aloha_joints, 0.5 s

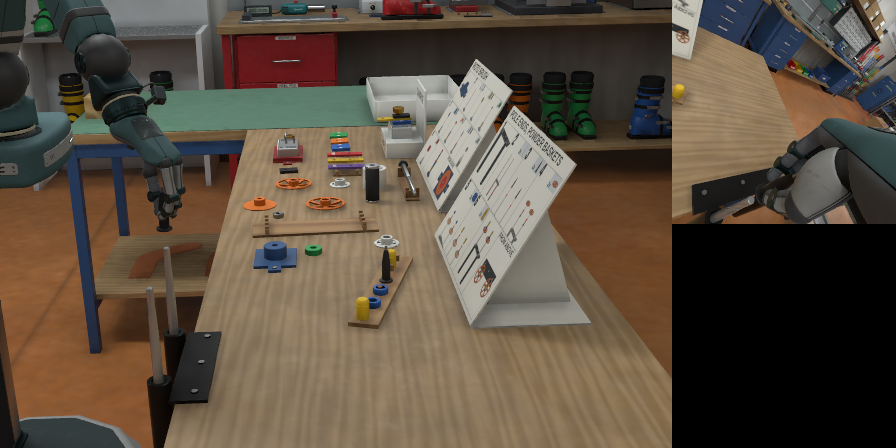R joints 50 21 114 8 0, 421 -412 221, 0 0 -100, 64 -77 0, 7, tips 16 33 124, 24 54 125, 6 55 125. Torso joints 618. Base. Camera 644 -1673 631, 2 94 -33, 100 -3 -2
[0.879, 0.370, 1.988, 0.138, -0.005, 0.07, 0.016, 0.033, 0.124, 0.024, 0.054, 0.125, 0.006, 0.055, 0.125, 0.618, 0.000, 0.000, 0.000]

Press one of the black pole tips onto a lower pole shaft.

[0.886, 0.421, 2.015, 0.047, 0.048, 0.00, 0.016, 0.039, 0.122, 0.023, 0.050, 0.124, 0.006, 0.052, 0.123, 0.618, 0.000, 0.000, 0.000]
